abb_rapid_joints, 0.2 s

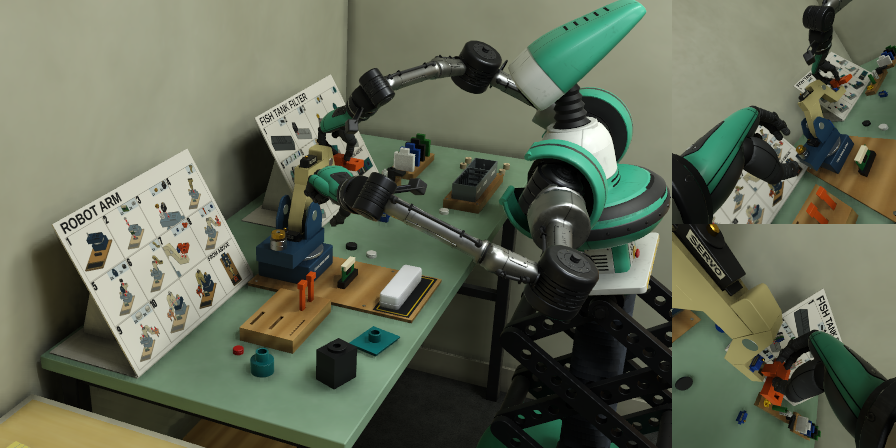R joints 130 -1 -98 72 74 -96 62, 583 54 200, 0 -39 -92, 100 -2 1, 19, tips 16 31 124, 24 65 125, 7 65 125, -10 43 56, -22 42 51. L joints 127 112 -92 109 139 -57 -50, 457 410 233, 44 -37 -82, -62 53 -58, 43, tips 15 -18 124, 24 -76 125, 6 -76 125, -10 -40 66, -21 -39 60. Torso joints 146. Base. Camera -161 1858 910, 35 -84 -41, -92 -39 2
T_ROB_R: MoveAbsJ [130.1,-1.4,-98.2,72.0,73.7,-96.4,62.4], vmax, fine, tool0;
T_ROB_R: g_MoveTo 19.0;
T_ROB_R: Set_thumb [15.6,30.7,124.1];
T_ROB_R: Set_index [24.0,64.9,125.3];
T_ROB_R: Set_middle [6.6,64.6,124.8];
T_ROB_R: Set_ring [-10.4,43.4,55.6];
T_ROB_R: Set_little [-22.0,42.0,50.8];
T_ROB_L: MoveAbsJ [127.1,111.7,-92.1,108.8,139.3,-56.9,-50.1], vmax, fine, tool0;
T_ROB_L: g_MoveTo 43.1;
T_ROB_L: Set_thumb [15.3,-17.7,124.3];
T_ROB_L: Set_index [24.0,-75.8,125.5];
T_ROB_L: Set_middle [6.4,-75.8,125.4];
T_ROB_L: Set_ring [-10.1,-40.0,65.9];
T_ROB_L: Set_little [-21.2,-39.3,59.6];
Set_torso [145.6];
Set_base [0.0,0.0,0.0];

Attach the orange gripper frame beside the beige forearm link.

T_ROB_R: MoveAbsJ [129.4,-2.6,-97.6,70.8,72.3,-97.8,60.8], vmax, fine, tool0;
T_ROB_R: g_MoveTo 4.1;
T_ROB_R: Set_thumb [16.5,47.2,119.1];
T_ROB_R: Set_index [22.7,56.2,122.4];
T_ROB_R: Set_middle [6.2,56.8,121.9];
T_ROB_R: Set_ring [-10.2,42.9,55.8];
T_ROB_R: Set_little [-21.3,41.1,51.4];
T_ROB_L: MoveAbsJ [127.2,111.6,-91.8,108.8,139.3,-57.1,-49.8], vmax, fine, tool0;
T_ROB_L: g_MoveTo 43.4;
T_ROB_L: Set_thumb [14.9,-17.7,124.3];
T_ROB_L: Set_index [24.1,-75.0,125.5];
T_ROB_L: Set_middle [6.3,-75.0,125.4];
T_ROB_L: Set_little [-21.2,-39.3,59.0];
Set_torso [144.2];
